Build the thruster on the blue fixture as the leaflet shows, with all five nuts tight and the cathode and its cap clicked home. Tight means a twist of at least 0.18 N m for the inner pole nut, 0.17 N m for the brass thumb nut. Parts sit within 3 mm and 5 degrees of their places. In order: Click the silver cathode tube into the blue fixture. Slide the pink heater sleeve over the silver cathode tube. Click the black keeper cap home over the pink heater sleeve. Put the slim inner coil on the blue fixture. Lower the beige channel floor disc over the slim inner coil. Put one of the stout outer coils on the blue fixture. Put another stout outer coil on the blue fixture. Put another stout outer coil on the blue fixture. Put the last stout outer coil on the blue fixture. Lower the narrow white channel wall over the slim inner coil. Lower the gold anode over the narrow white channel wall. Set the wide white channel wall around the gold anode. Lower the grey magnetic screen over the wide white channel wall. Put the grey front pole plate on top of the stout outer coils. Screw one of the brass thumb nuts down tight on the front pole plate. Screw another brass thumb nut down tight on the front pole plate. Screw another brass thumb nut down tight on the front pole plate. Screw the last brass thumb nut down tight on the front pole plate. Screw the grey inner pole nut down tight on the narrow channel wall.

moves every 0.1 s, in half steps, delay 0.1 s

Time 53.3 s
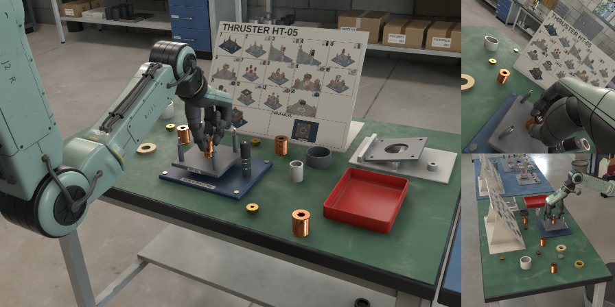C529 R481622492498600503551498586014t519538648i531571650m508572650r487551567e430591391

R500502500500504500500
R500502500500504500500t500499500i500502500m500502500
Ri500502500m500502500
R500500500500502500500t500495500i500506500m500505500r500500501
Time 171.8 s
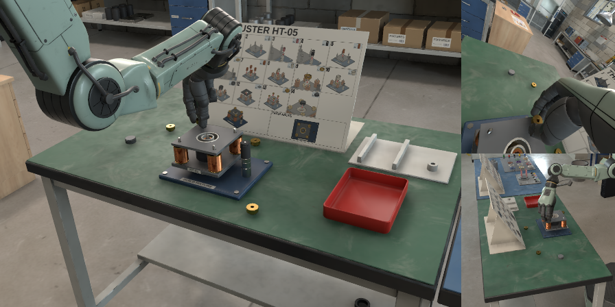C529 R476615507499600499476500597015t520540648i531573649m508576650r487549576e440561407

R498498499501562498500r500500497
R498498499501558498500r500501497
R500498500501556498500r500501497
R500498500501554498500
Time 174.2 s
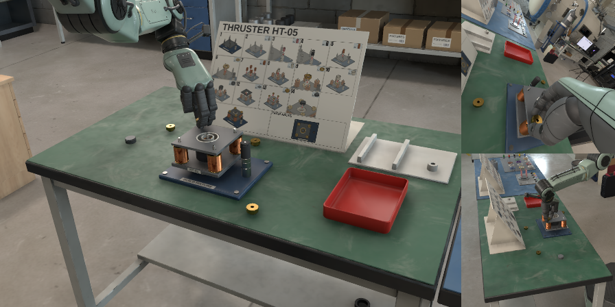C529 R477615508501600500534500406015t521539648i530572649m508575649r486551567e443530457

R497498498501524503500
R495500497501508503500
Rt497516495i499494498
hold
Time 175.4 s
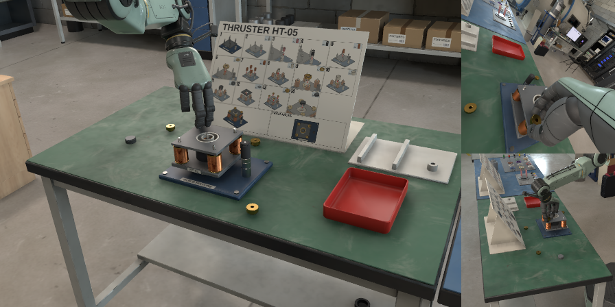C529 R476614508500600500539500408022t521535649i530576650m508577650r486551567e441534454

R496502500500434500500
R498502499500428500500i500502500r500498505
R500500500500422500500t500499500
R498500499501418498500r500498507
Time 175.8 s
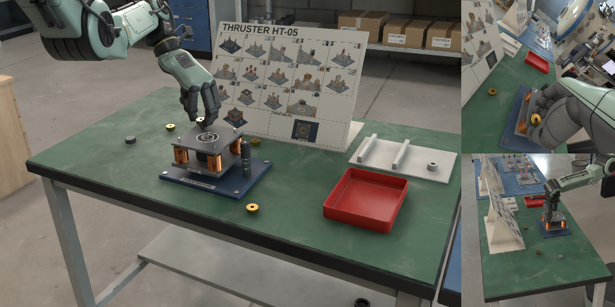C529 R476614508499600499580500441028t520532648i530579649m508580650r487550571e435548439

R499502497501416498500t499500501i500501501m500501500r500499507
R499500497501414498500r500499506
R498500499501416498500r500500504
R498500499503420499500r500500502
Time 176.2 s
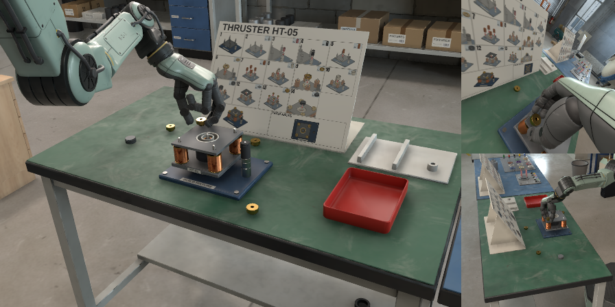C529 R476615508500600499600500500029t520532649i530580650m508581650r487548578e431558419

R501500498502424501500
R501500498502428501500r500500501
R501500498503432499500
R501498498503436499500
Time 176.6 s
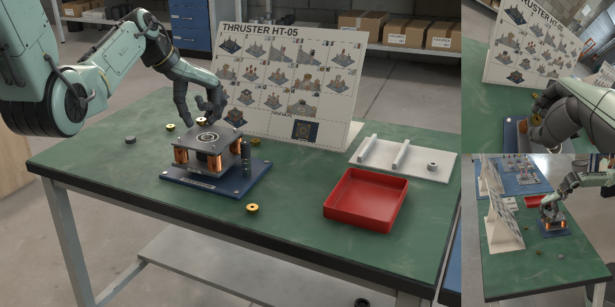C529 R476615507500600499586501552029t519532649i530580650m508581650r487548579e431562405

R501498498503438499500
R501498498503442499500
R503500499500444500500
R502500501500444500500
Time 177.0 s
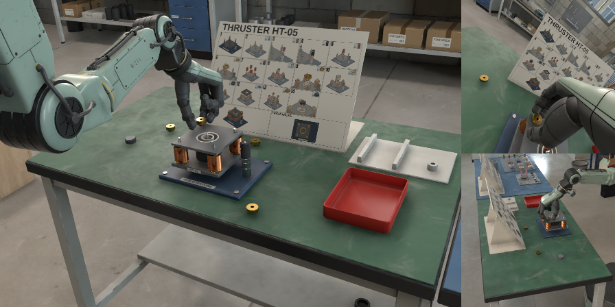C529 R476615507500600499555501584029t519532649i530580650m508581650r487548579e432563400

R502498501502444501500
R503498499502446501500
R503498499502446501500
R503500499502444501500
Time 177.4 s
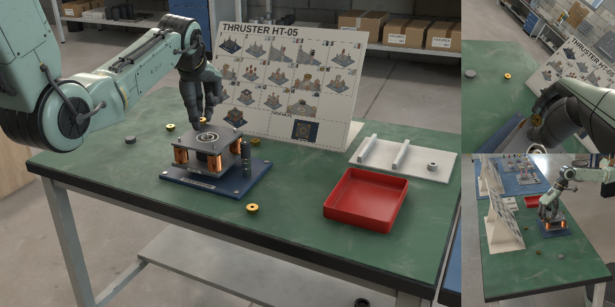C529 R476615507500600500515500599029t519532649i530580650m508581650r487548579e435563401

R503500499500442500500
R502500501500438500500
R502500501499434502500
R503500499499430502500
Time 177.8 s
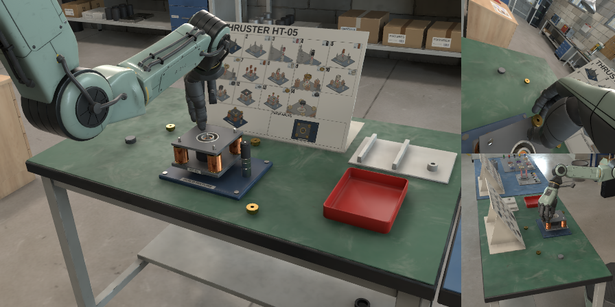C529 R476615507501600500468500595029t519532649i530580650m508581650r487548579e442560409

R504498500499426502500
R503498502499420502500
R502500501499418502500
R501500503498418499500
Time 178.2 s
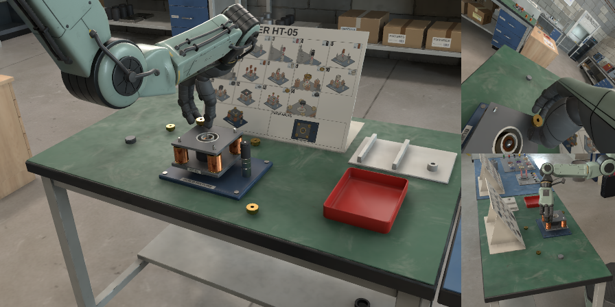C529 R476615507500600501420500560029t519532649i530580650m508581650r487548579e454552423

R501498503498422499500
R500496500497446501500
R500498500497478501500
hold
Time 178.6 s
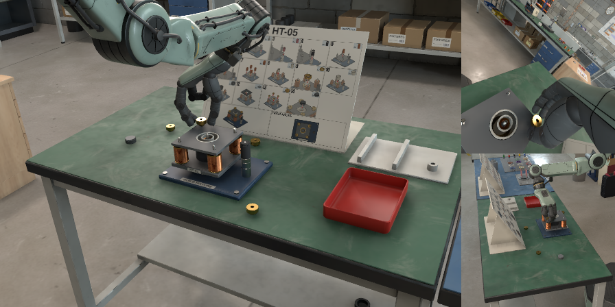C529 R477615507500600500403500524029t519532649i530580650m508581650r487548579e460544435

hold
Rt500502500i500499500
R500500500500506500500t500506500i500495500m500496500
R500500500500536500500t500506500i500494500m500493500
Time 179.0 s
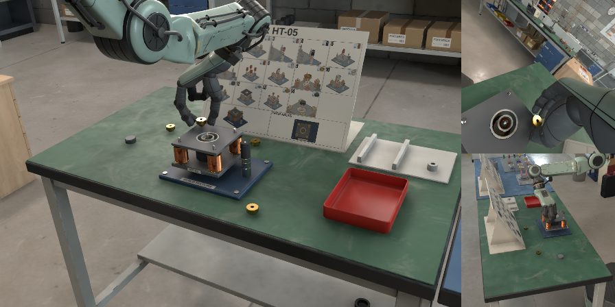C529 R477615507500600500403500526026t520534649i530579650m508580650r487548579e460544434

R499500497500566500500t500506500i500494500m500495500
R498500496500580500500t500502500i500494500m500495500
R498500496502584501500t501505498i500498499m500498499
R498500499502582501500t501512496i499496498m500494497r500500497
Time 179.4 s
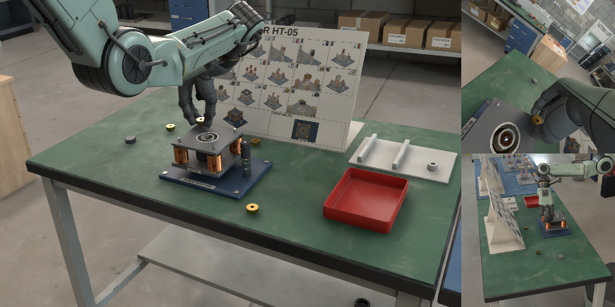C529 R476615507500600499432500573018t519537649i531573650m508576651r487548579e451555419

R498500499501578498500t502518494i499494497m500491496r500500496
R498500499501574498500t502518495i499493498m500490496
R500500500503570499500t502517495r500500497
R500498500503566499500m499490496r500500497
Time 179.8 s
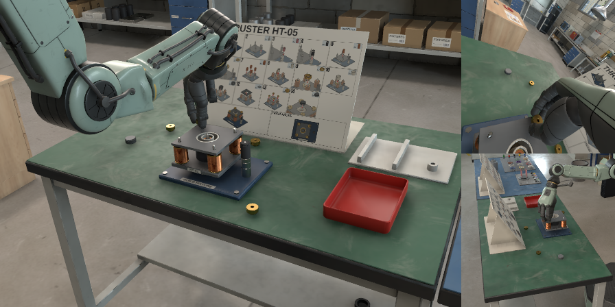C529 R476615507500600500482500598015t520540648i531572650m509576650r487549575e440561406

R500498500501562498500r500500497
R500500500501558498500r500501497
R500498500501556498500t501515495r500501497
R500498500500554500500
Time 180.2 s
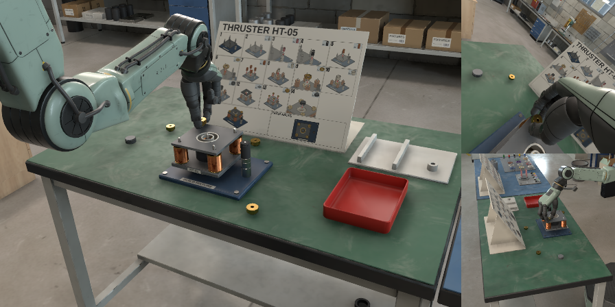C529 R476615507500600500527500596015t520540648i531573650m508576650r487549571e434563400

R500500500500554500500r500501497
R500498500501554498500
R499498497501554498500
R499500497500556500500t500515495r500502498
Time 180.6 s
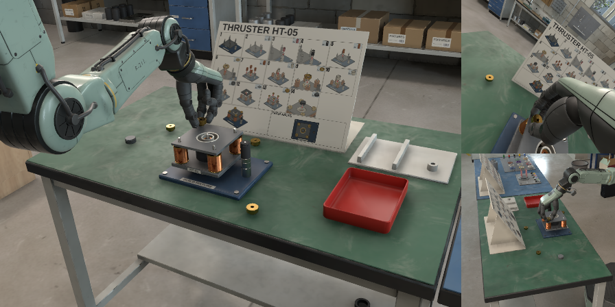C529 R476615508500600501564499577015t521541648i531573650m508576650r486550569e431563400

R500500500497558501500
R500498500497562501500
R499500497500564500500
R499500497500568500500
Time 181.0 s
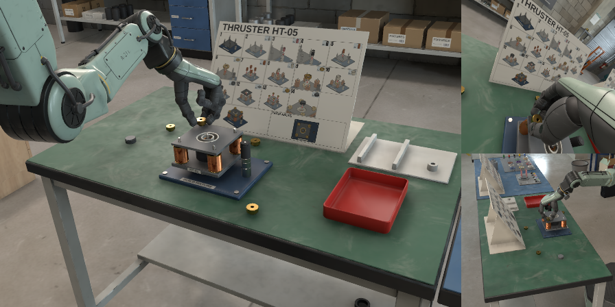C529 R476615508500600501592500540015t521541648i531573650m508576650r486552567e431562407

R501500498497572501500
R501500498497576501500
R499500497497580501500t498515495m500490496
R499500497497582501500
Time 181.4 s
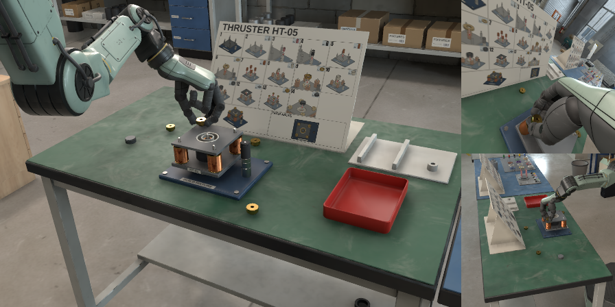C529 R476615508501600501598500483015t521540648i531573650m508576650r486552567e431556424

R499500497499582502500
R499500497499582502500
R500500496498580503500
R500500496498576503500
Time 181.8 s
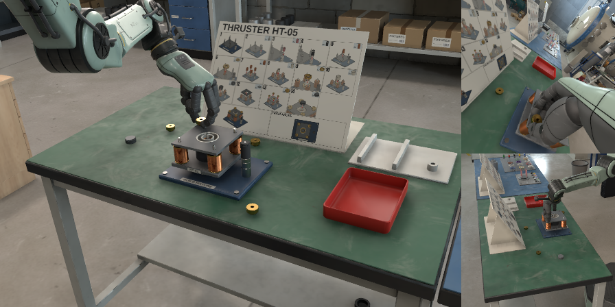C529 R476615509501600501570500428015t521540648i531573650m508576650r486552567e436544443

R499500497498568503500
R498500496498558503500
R498500496500554504500
R498500496501546503500
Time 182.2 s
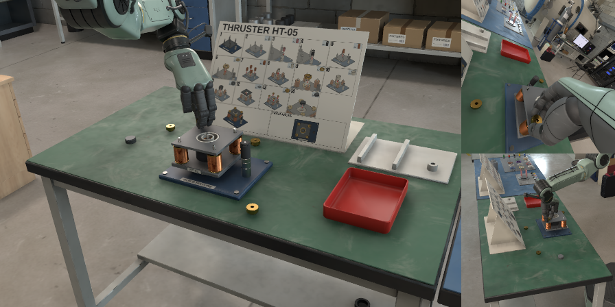C529 R477615508501600500530500404015t521539648i531572650m508575650r486552567e443530457

R498500496501526503500
hold
hold
Rt499511497i499496499m500494498
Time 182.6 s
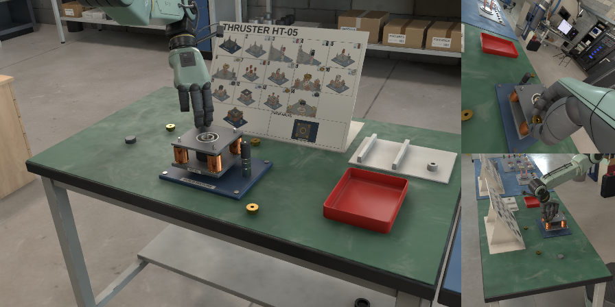C529 R477615508501600500518500402015t520539648i531572650m508575649r486552567e445526460

R495500497501498503500t500503500i500499500m500499500
R495500497501496503500t500499500i500501500m500501500
R496500500499492502500
R496502500499474502500i500501500m500501500
R496502500501456503500t499500499i500501500m500502500
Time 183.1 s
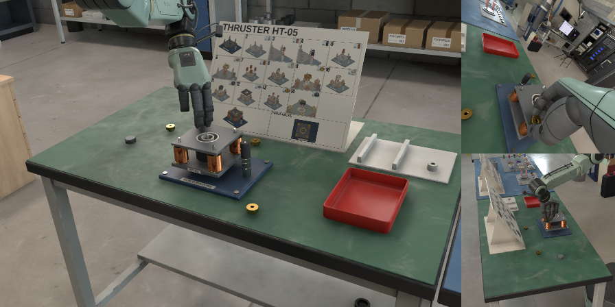C529 R477614508501600499524499403019t521536649i531574650m508576650r486552567e444529458

R496502500502446501500t499497500i500504500m500504500
R497502501502436501500t499495500i500507500m500505500r500498505
R497502501500428500500t499496500i499507500m500503500r500498506
R498502499500424500500i500504500r500499506
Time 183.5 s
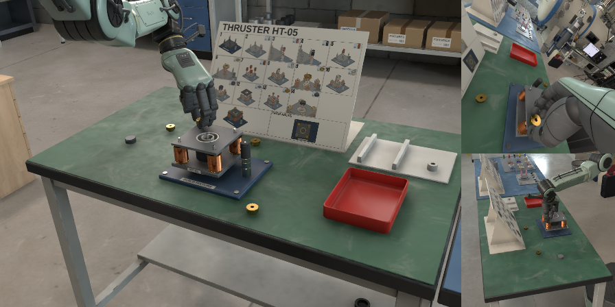C529 R476615508500600500562500422028t520533649i531579650m508580650r487551569e436543445

R498502499502420501500i500501500r500499507
R498502499503416499500i500499500r500499506
R498502499503414499500r500498505
R498500499500414500500
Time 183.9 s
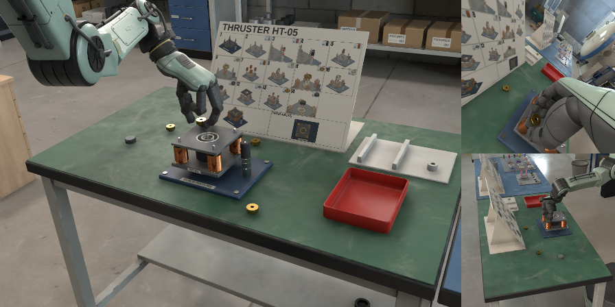C529 R476615508500600499596500472030t520531649i531581650m508581650r487549578e432555425

R500500500501418498500
R500500500503422499500r500500501
R498500499502426501500
R498500499502430501500
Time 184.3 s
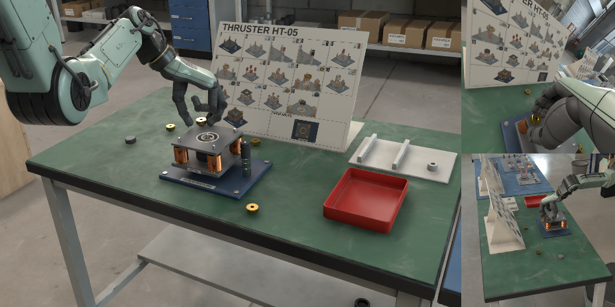C529 R476615507500600499595500531030t520531649i531581650m508581650r487548580e431561409

R500498500504434500500
R502498501504438500500
R503498499503442499500
R500498500502444501500
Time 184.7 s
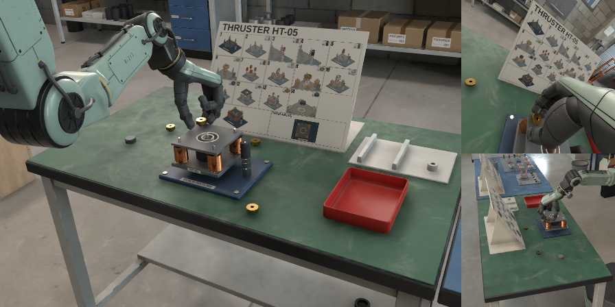C529 R476615507500600499570501572030t520531649i531581650m508581650r487548580e431563401

R500500500502444501500
R502498501503444499500
R503498499502446501500
R502498501502446501500
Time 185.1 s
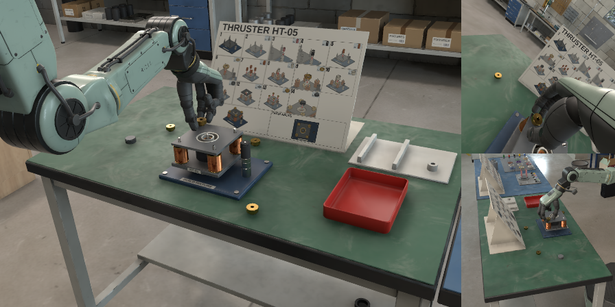C529 R476615507501600499533500594030t520531649i531581650m508581650r487548580e433563400

R502500501502444501500
R503500499499442502500
R503498499499440502500
R502498501502436501500
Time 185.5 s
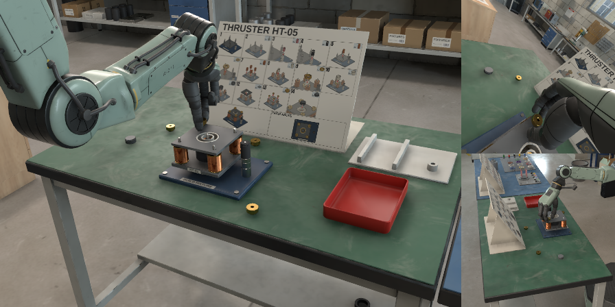C529 R476615507501600499490501600030t520531649i531581650m508581650r487548580e439561406

R502500501500432500500
R502500501499428502500
R502500501499422502500
R503498502497418501500
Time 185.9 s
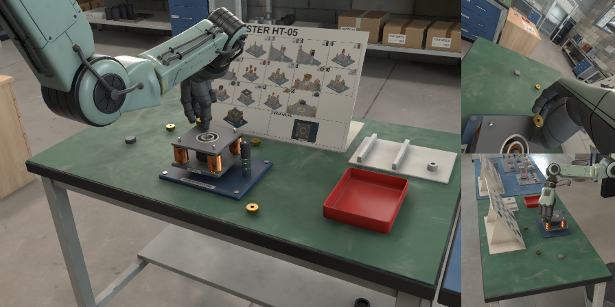C529 R476615507501600501440500580030t520531649i531581650m508581650r487548580e450556417

R503498502497418501500
R502498501499420502500
R500498500499436502500
R500498500497468501500
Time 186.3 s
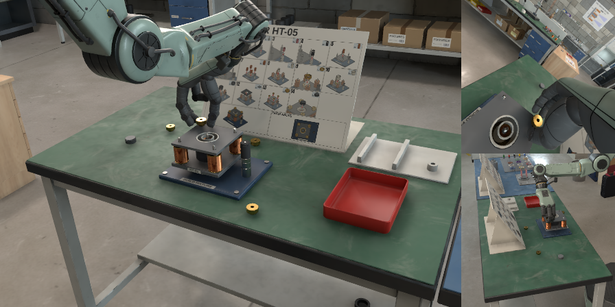C529 R477615507500600501405500532030t520531649i531581650m508581650r487548580e460545433

R500498500
hold
hold
Rt500503500i500497500m500497500
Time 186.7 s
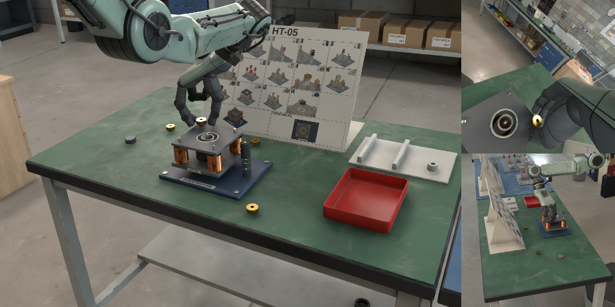C529 R477615507500600500403500524030t520531649i531581650m508581650r487548580e460543435

R500500500500508500500t500506500i500495500m500494500
R500500500500536500500t500509500i500495500m500495500
R498502499500564500500t500504500i500495500m500495500
R498500496501578498500t500499500i500495500m499500500
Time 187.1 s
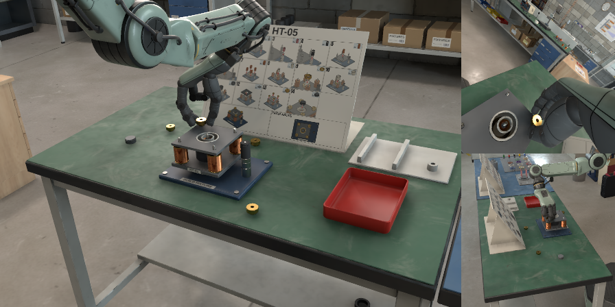C529 R477615508500600499409500542020t520537649i531576650m508576650r487548580e457549428

R498500496501584498500t501504499i500498499m500498499
R498500499502584501500t501511497i499497498m500494497r500500497
R500500500502578501500t501517495i499494497m500490496r500500496
R500500500501574498500t501517495
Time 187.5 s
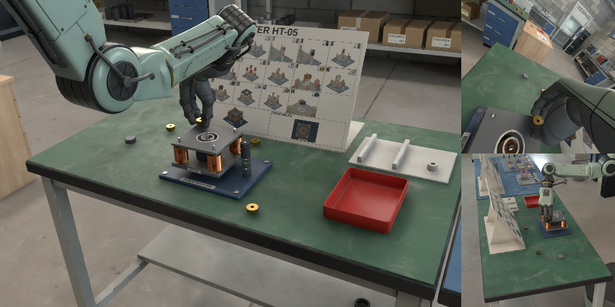C529 R476615507499600499450500587017t520539648i530573649m509577650r487548578e445558412

R500500500501570498500i499494498r500500496
R500498500503566499500t501515495
R500498500501560498500m499490496r500500497
R500500500501556498500r500501497
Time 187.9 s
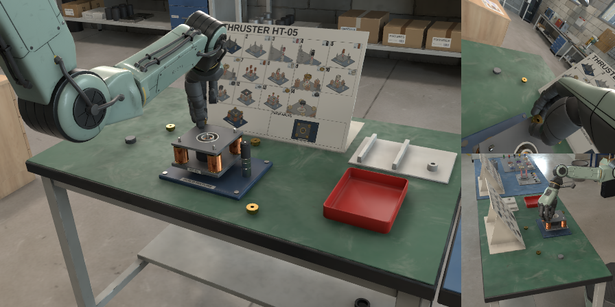C529 R476615507499600500501500600015t520540648i530573649m509577650r487548574e436562403

R500498500501556498500
R501498498501556498500r500501497
R501500498500554500500
R501498498500554500500t500514496i499493498r500501497
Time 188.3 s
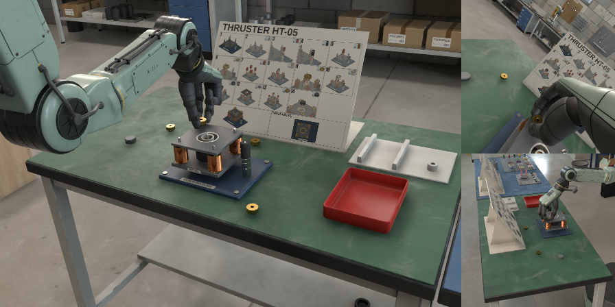C529 R476615507500600500542500591015t520541648i531573649m508577650r487550570e432563399

R501498498500554500500
R501498498498556499500
R501500498498558499500r500501499
R501500498498560499500
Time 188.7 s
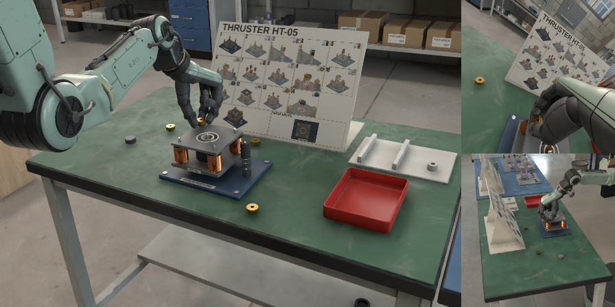C529 R476615508500600500576500565015t520540648i531573649m508576650r486550568e431563403

R499500497497564501500
R499500497499568502500
R501500498497572501500
R499500497497576501500
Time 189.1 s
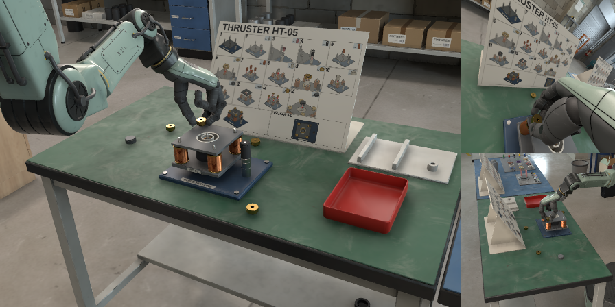C529 R476615508500600501598500521015t521540648i531573649m508576650r486551568e431560415

R499500497497582501500
R499500497497584501500
R500500496497584501500
R500500496499582502500
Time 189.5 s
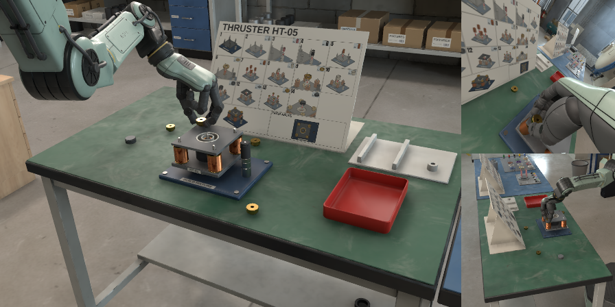C529 R476615509501600501592500460015t521540648i531573649m508576650r486551567e433551434

R500500496498578503500
R498500496498574503500
R498500496498568503500
R498500496498560503500
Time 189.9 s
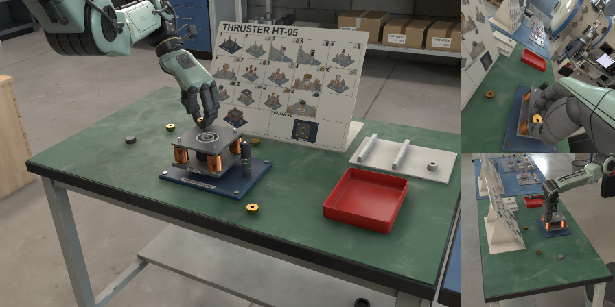C529 R477615509501600501554500416015t521540648i531573649m508576650r486551567e439537451

R498500496499554502500
R498500496499546502500t498515495m500492497
R498500496500526504500
hold
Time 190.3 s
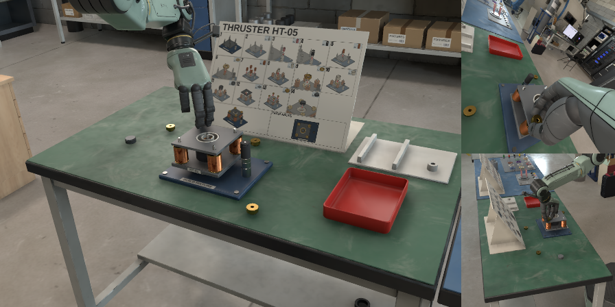C529 R477615508502600500519500402015t520539648i531572649m508575650r486551567e445526461

R495500497
hold
Rt499511497i499497499m500495498
Rt500503500i500499500m500499500
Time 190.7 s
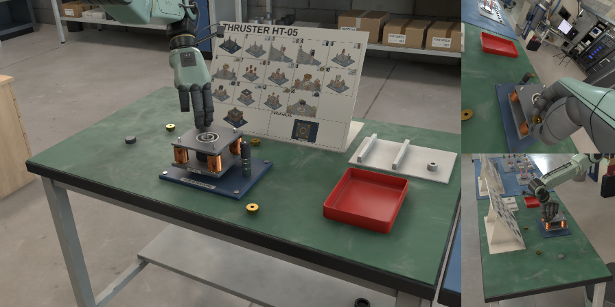C529 R477615508501600500518500402016t520538649i531572649m509576650r486551567e446526461

R495500497499498502500t500499500i500501500m500501500
hold
R496502500502490501500t499500500i500501500m500501500
R496502500502470501500t499500499i500501500m500502500
R496502500499454502500t499497499i500504500m500504500
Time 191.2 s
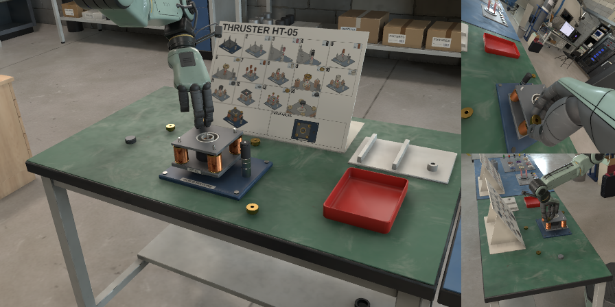C529 R476615508501600500529500404020t521536649i531574649m508577650r486551567e443530457

R498502499500446500500t499497499i500504500
R497502501502436501500t499497500i500504500
R497502501502428501500i500502500r500499503
R498502499500422500500r500498507
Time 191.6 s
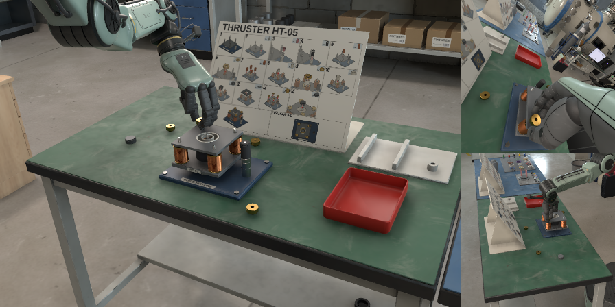C529 R476615508500600500569500427028t520533648i531579649m508580650r486551568e436544444

R498500499501418498500t500499500i500501500r500498509
R498500499503416499500r500498508
R498502499500416500500i500501501r500499505
R498502499501416498500r500500503
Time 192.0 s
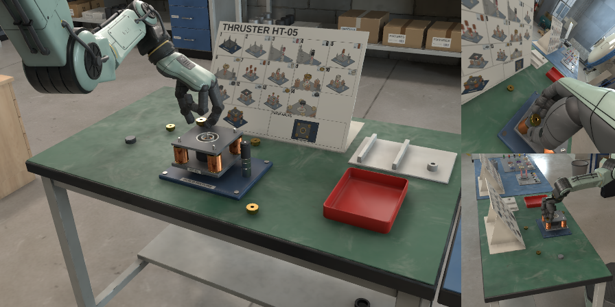C529 R476615508500600499598500481029t520532648i531580649m508580650r487548578e432555425

R499500497503420499500
R499500497503422499500r500500501
R500500500503426499500
R500498500502432501500
